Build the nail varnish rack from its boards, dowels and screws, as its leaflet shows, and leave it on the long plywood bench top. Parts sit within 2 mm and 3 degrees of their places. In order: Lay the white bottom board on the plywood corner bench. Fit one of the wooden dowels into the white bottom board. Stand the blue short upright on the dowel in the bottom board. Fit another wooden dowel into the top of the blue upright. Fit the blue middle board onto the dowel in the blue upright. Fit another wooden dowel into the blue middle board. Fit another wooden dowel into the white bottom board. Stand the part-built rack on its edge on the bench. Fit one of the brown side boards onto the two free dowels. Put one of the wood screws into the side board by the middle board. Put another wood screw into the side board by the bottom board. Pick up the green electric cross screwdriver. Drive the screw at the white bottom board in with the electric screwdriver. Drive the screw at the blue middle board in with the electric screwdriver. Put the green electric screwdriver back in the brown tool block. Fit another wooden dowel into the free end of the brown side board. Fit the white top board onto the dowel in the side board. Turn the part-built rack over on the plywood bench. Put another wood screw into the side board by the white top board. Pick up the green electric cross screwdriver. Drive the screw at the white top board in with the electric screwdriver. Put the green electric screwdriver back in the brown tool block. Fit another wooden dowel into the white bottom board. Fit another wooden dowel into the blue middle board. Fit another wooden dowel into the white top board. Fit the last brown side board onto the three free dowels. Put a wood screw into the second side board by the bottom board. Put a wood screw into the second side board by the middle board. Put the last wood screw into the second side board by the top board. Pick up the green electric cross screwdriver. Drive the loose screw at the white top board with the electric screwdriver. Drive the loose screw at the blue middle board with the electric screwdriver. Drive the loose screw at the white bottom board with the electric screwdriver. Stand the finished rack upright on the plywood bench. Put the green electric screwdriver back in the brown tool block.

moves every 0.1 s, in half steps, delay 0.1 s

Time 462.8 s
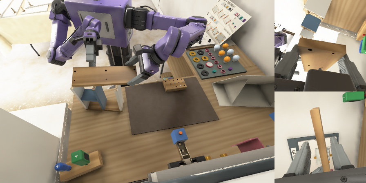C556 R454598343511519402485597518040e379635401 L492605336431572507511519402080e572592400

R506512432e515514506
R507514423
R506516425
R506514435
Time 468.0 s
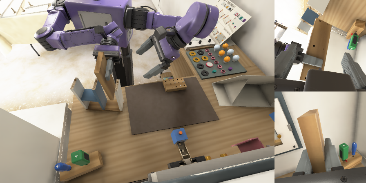C556 R470593321493517402400495507020e393597390 L505590335432573500527525407094e572591401

R493522520501494563500e492470501 L488508503519452494500
R490528523500494567500e492470501 L482512504524440495500
R488532526500494570500 L479518504525432494500
R486538529500494570500 L476520505528426493500
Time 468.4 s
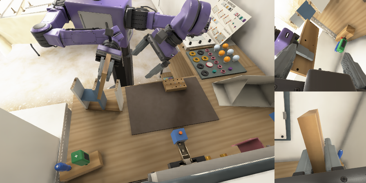C556 R470596324490513401408460504020e392592390 L503591335435575490551533420094e574592404

R484542535501494568500 L475524506530424493500
R482548537501494568500 L474524505530424493500
R480554540500494570500 L472526507530424493500
R476558542500494570500 L472526507529424494500
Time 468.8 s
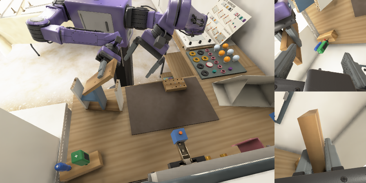C556 R467603329490509401432427501020e390585390 L499595336445581477580541456094e574592406

R475566546500494570500 L473528510529424494500
R472574551500494570500 L472528511528424493500e484488465
R470584553500496567500 L470530513529424492500e478488456
R468594553501496563500 L468532513530424493500
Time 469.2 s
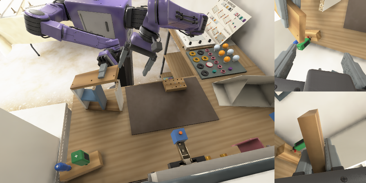C556 R463614337491503400467406500020e391578392 L495600337460587471591542501094e573590402

R472592544500498550500 L466534515530424493500
R481582528502498531500e531520498 L466534515530424493500
R492558514e515530494 L465534516529424492500
R498534506e505526494 L464534518529424494500
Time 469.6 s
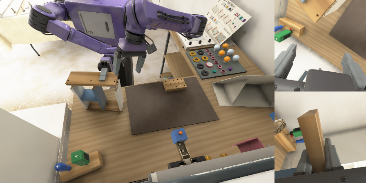C556 R458629344493500400498400500020e397576393 L489605339477594473582534547094e568588393

Re502512497 L460534520529424494500
R499502502 L459536522530424493500
R499498502499500502500 L459534522529424492500
L460532523529426492500
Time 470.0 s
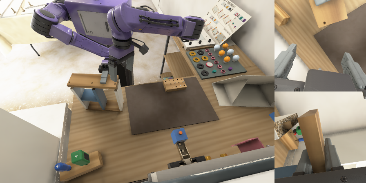C556 R458634345493501400499400499020e398579392 L483611342491598483553519583094e560585384

L466528519525434494500
L472522517521446496500
L483514512514464498500
L492506507508480499500
